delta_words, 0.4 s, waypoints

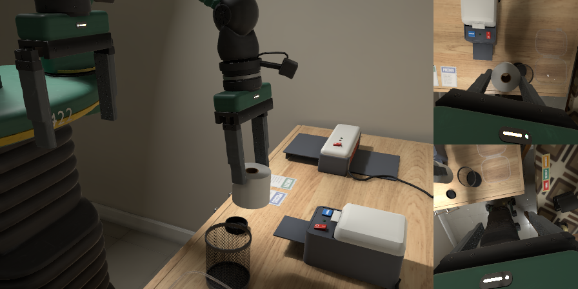R -187 166 495, 0 100 0, -41 0 -91, 110. L 60 290 611, 12 99 -8, -59 0 -80, 66. Camera 1292, 0 37 93, 100 0 0

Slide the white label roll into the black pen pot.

R right 0 tipaway 0 L left 43 down 12 near 51 cw 3 close 10
